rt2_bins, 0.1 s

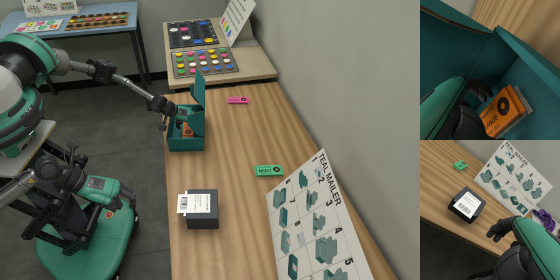R 464 -231 1014, 4 1 -100, 99 13 4, 70, tips 15 4 124, 24 89 125, 6 89 125, -10 40 66, -21 39 59. L 575 308 838, -4 37 -93, -99 -11 0, 70, tips 15 -4 124, 24 -89 125, 6 -89 125, -10 -41 65, -22 -40 58. Base. Camera 801 -644 1706, -9 71 -70, 99 10 -3

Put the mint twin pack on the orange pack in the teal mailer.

0 128 128 128 128 128 128 70 128 128 128 128 128 128 128 128 128 128 128 128 128 128 128 128 128 130 122 127 128 69 128 128 128 128 128 128 128 128 128 128 128 128 128 128 128 128 128 128
